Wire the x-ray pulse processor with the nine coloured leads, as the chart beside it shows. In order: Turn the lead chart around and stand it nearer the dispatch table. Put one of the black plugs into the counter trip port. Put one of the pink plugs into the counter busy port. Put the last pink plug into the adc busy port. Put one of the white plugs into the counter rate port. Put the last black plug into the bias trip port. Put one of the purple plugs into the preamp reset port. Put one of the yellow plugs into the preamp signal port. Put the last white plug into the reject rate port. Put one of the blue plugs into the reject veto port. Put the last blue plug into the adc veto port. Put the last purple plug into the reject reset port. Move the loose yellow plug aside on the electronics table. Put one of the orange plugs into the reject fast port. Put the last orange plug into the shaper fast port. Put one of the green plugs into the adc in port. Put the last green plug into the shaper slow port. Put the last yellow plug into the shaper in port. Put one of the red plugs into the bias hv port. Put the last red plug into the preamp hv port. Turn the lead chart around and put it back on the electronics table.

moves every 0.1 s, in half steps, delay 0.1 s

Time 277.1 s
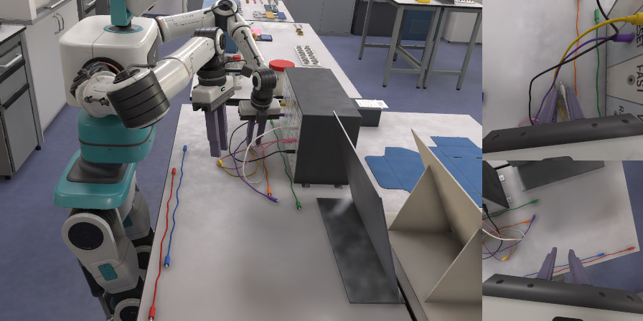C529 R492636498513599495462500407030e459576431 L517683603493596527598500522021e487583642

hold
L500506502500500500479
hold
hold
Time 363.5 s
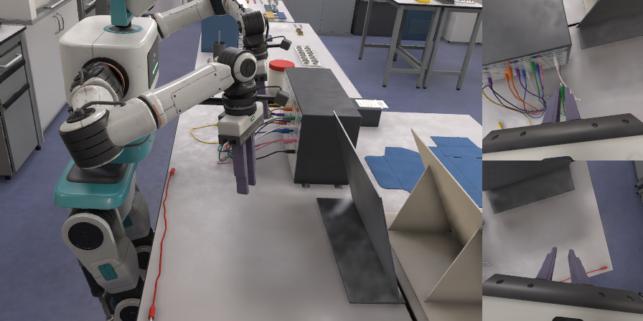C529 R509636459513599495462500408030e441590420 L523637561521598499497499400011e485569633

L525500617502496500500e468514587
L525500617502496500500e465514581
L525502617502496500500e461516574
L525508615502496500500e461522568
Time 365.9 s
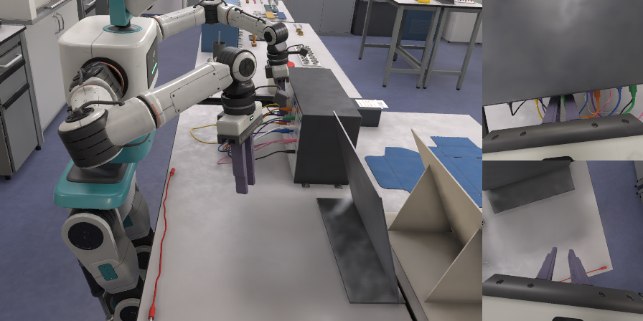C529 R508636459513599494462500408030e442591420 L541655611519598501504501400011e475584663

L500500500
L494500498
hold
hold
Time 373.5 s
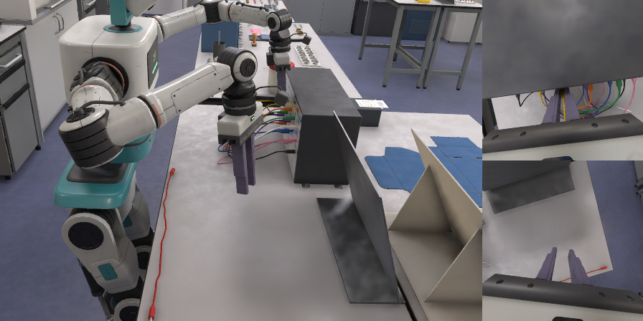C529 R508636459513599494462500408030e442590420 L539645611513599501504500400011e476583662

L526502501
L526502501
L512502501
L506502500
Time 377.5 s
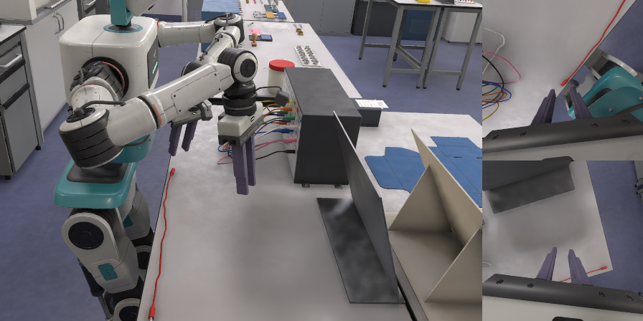C529 R509636459513599494462500408030e441590420 L459666550479595523428500431037e492587607

hold
hold
hold
L496524506500500500506
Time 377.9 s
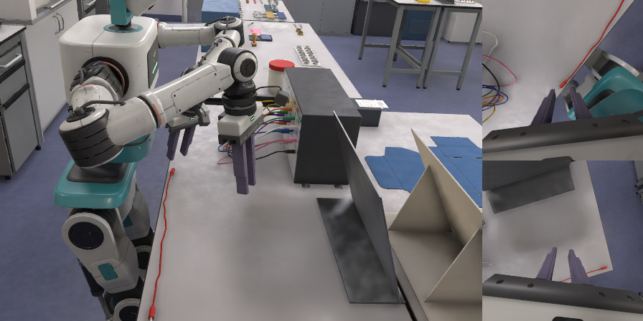C529 R509636459513599494462500408030e441590420 L458668550479595523427500431037e493589606

L489548512
L485560513500498500500e502522500
L485560513
L487550511
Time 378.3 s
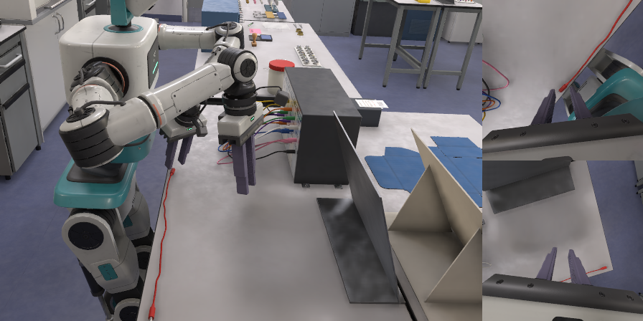C529 R509636459513599495462500408030e441590420 L456679553478595523428500431041e493593606

L492534508
L496518504
hold
hold
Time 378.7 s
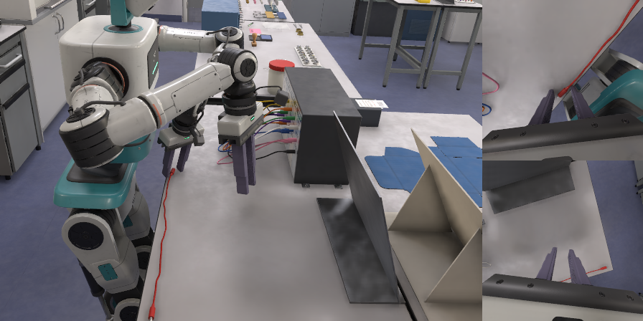C529 R509636459513599495462500408030e442590420 L454685554478595523428500431042e493597606

L500502500498500500460
L500502500500500500460
L502502500500500500460
hold
L500502502500500500470
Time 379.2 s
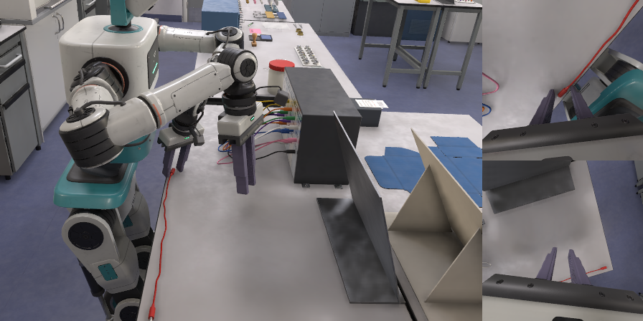C529 R509636459513599495462500408030e442590420 L454685554479595522428500431029e493597606

hold
hold
hold
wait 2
L506472496500502500500
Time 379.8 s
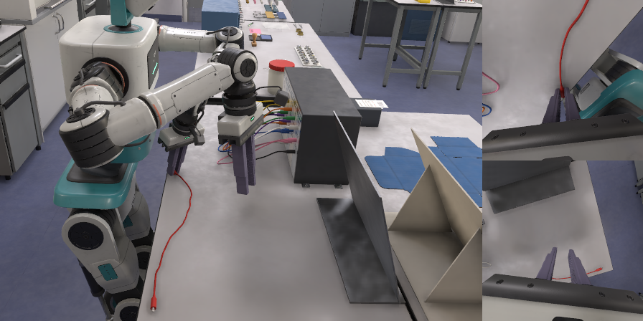C529 R509636459513599494462500408030e442590420 L454685554479595522428500431010e493597606

L518440499500508500500
L535420524500528500500
L550414552500548500500
L557410568502558500500
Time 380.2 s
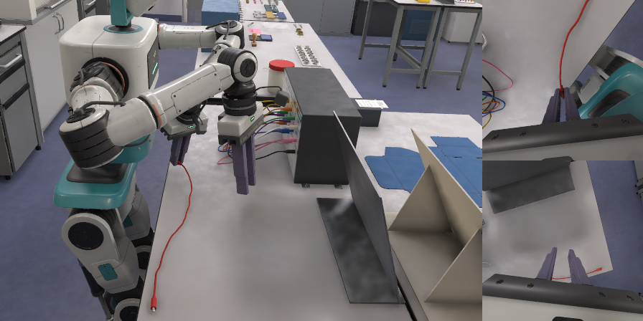C529 R509636459513599495462500408030e442590420 L459674556481595524421500439010e493591609

L557410572502560500500
L557410570502560500500
L557412571504560500500e475436567
L559416575504560498500e459416568
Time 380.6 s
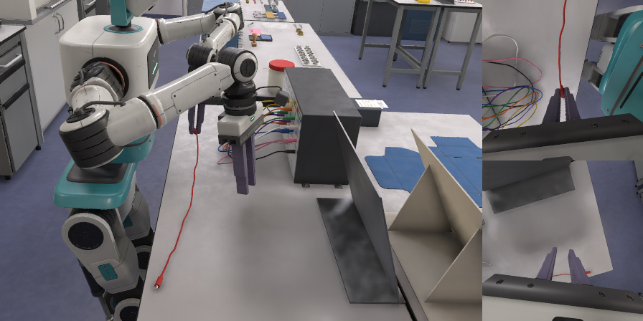C529 R509636459513599495462500408030e441591420 L471654571493596529402500479010e491581624

L561426577502560498500e450428582
L564450585502560500500e452462594
L570474595502560500500e448486602
L572492599502560500500e445512608
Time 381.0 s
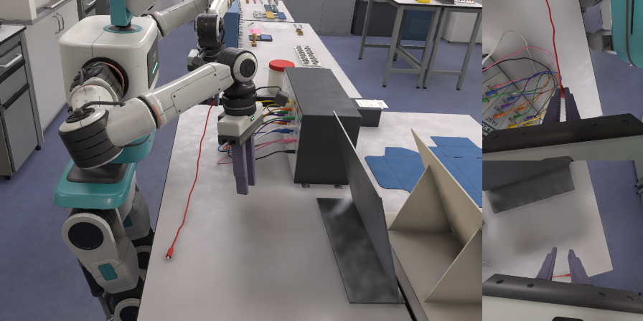C529 R509636459513599495462500408030e441590420 L485639588508595529403500524010e481567643

L574498599502560500500e443534608
L574500601502558500500e436542603
L574502601500558498500
L572502599500558498500
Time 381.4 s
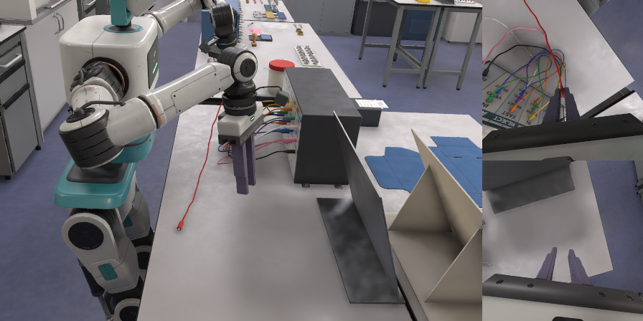C529 R509636459513599495462500408030e441590420 L501637610519595523423500564010e468573667

L572500599502558498500
L574500599502558498500
L576502595500558498500
L579512581500556498500
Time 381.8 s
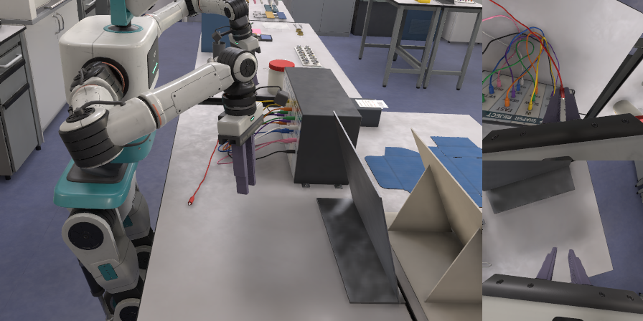C529 R509636459513599495462500408030e441590420 L517637632527595512459500591010e452583682

L577520561502550498500
L565530533502534498500
L546536510500516498500
L524524499500506498500
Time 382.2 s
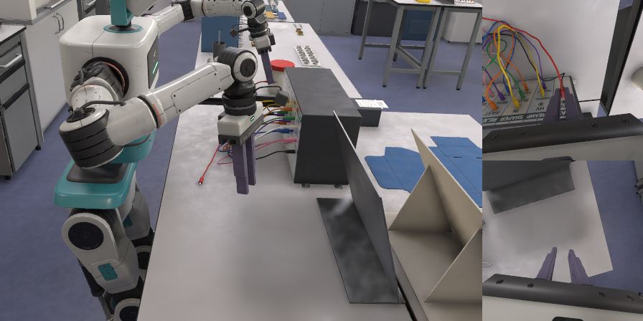C529 R509636459513599495462500408030e441590420 L532641646530595502493500600010e449588685

L508508498
hold
hold
L506502498
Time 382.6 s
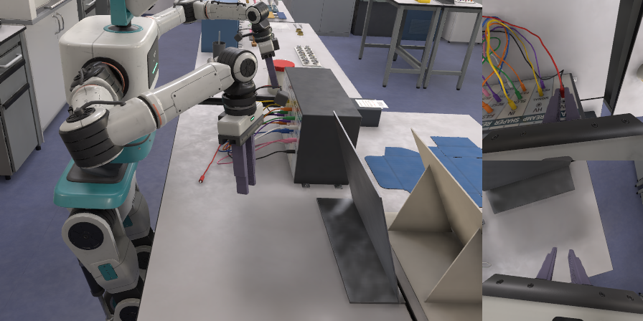C529 R509636459513599494462500408030e441590420 L535644646531595501496500600010e451589684

L512502497
L518500499
L520500501
L520500501
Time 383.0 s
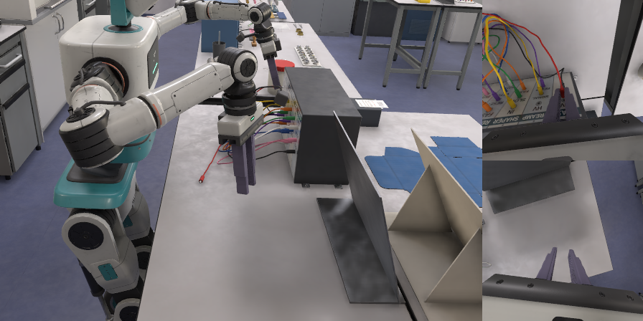C529 R509636459513599494462500408030e442590420 L537645646531595501496500600010e453589683

L526500499
L526502501
L526502501
L512502501
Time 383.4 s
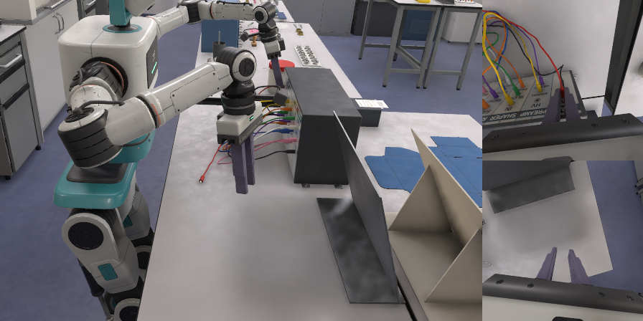C529 R508636459513599494462500408030e442590420 L540645646529596501496500600010e455589681

L506502500
L500502498
L494502498
hold
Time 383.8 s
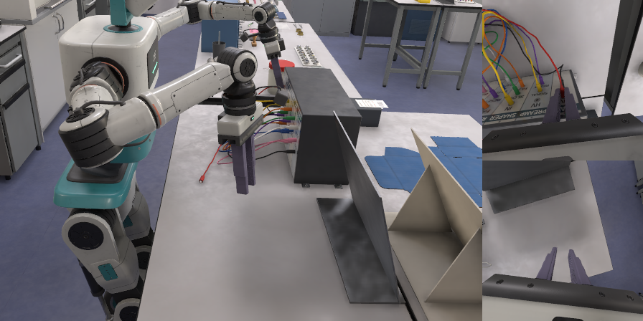C529 R509636459513599494462500408030e441590420 L540645646530595502495500600010e455589682

L494500498
hold
hold
L494500498500500502510
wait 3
